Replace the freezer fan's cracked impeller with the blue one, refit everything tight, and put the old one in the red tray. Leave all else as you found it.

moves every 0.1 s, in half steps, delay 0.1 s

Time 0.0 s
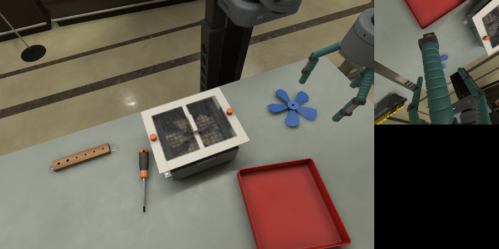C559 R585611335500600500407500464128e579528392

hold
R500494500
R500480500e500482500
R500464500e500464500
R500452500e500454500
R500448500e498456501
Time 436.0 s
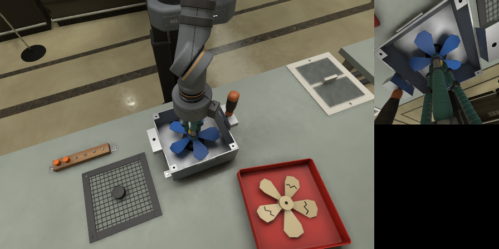C559 R499653334500600500406500466027e511537373

R499500501500618500500e502506507
R500500503500618500500
R500500503500618500500
R500500503500618500500
R500500503499620499500
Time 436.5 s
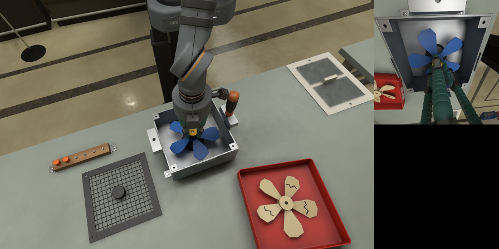C559 R499653334500600500426499567027e511538374

R499500504499620499500e497504509
R499500504500618500500
R500500503500618500500
R500500503501618499500e500506508
R500500503501618499500
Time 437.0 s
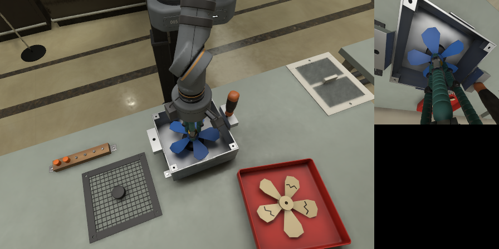C559 R499654334500600500526500596027e511539376

R500500503500618500500
R502500504500620500500
R502500504501618499500
R502500504501618499500
R502500504501610499500e500506508
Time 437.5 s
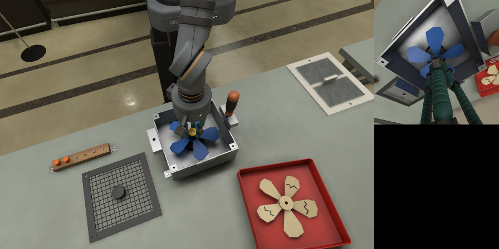C559 R499654334500600499598500521027e511540376

R502500504501570499500
R502500504501526499500
hold
hold
R502500504500450500510
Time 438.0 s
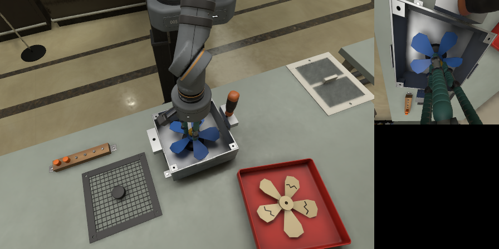C559 R499654334500600500598500478027e511540377

R502500504500402500500
R502500504503382500500
R501500499500380500500
R500500497500382500500e500500500
R499500499500382500500
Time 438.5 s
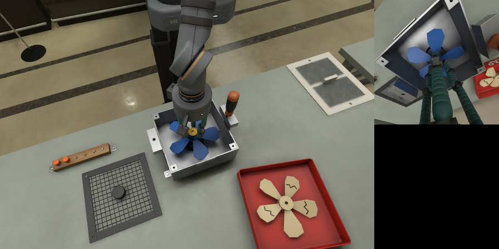C559 R499654334500600500578500563037e511539376

R499500501500380500500
R500500500500380500500
R501500499500382500500
R499500499500382500500e499500499
R500500500500382500500
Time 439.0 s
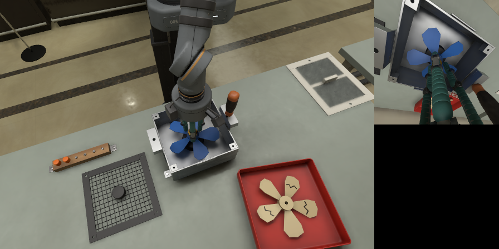C559 R499654334500600500480500598037e511538375

R499500501500382500500
R500500500500382500500
R499500499500382500500
R500500500500382500500e500500500
R500500500500382500500
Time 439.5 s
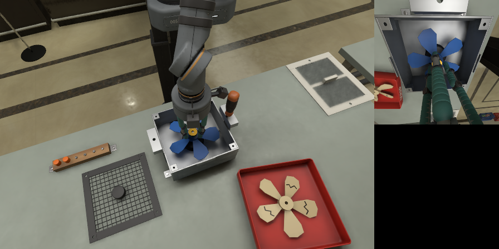C559 R499654334500600500404500527037e511537374

R501498501500382500500
R500498500501382501500
R500500500501382501500
R499500499500382500500e497500497
R500500500500382500500
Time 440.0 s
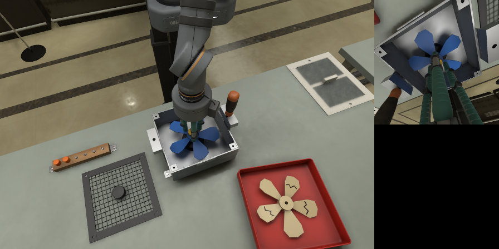C559 R499653334500600500432500427037e511536373

R500500500500382500500
R500502500500382500500
R500502500500382500500e499498499
R500500500500382500500
R501498501500390500500
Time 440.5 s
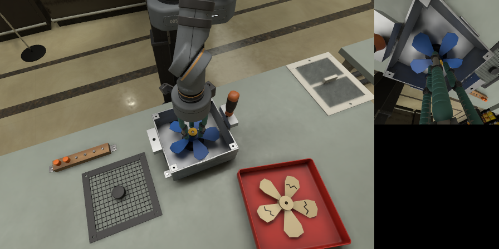C559 R499654334500600500534500406037e510535372

R500498500500430500500
R500502500500474500500
hold
hold
R500500500500500500477
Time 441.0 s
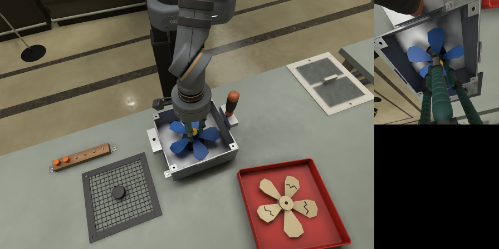C559 R499654334500600500570500429038e510535371

hold
hold
hold
hold
hold
hold
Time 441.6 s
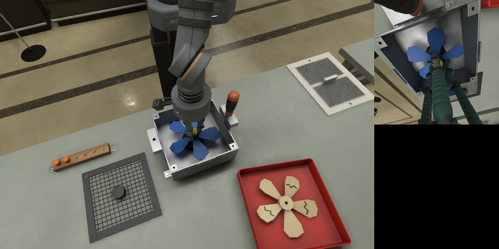C559 R499654334500600500570500429028e510535371

hold
R501500501500508500500
R501500501500546500500
R501500501500588500500
R501500501500608500500e503506511
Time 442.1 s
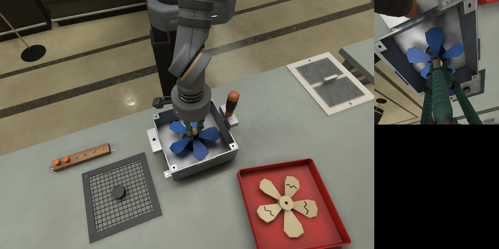C559 R499654334500600500552500415027e510535371

R501500501500612500500
R501500501500612500500
R501500501500610500500
R501500501500610500500
R501500501500612500500
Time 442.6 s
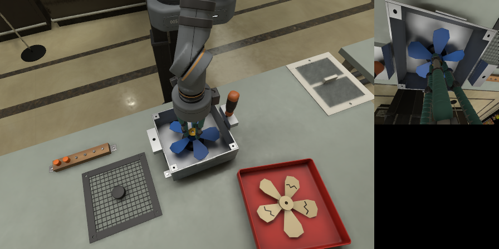C559 R499654334500600500454500411027e511536373

R499500501500612500500e500508506
R499500501499612499500
R499500501499612499500
R499500501500612500500
R500500503500612500500e502506507
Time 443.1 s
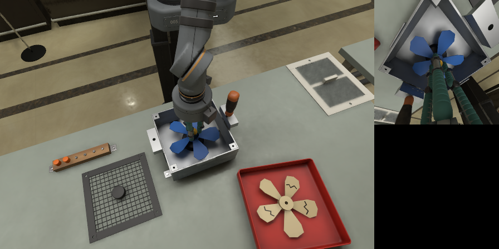C559 R499654334500600500400500494027e511537373

R500500503499610499500
R500500503499612499500
R500500503500606500500
R499500504500570500500
hold
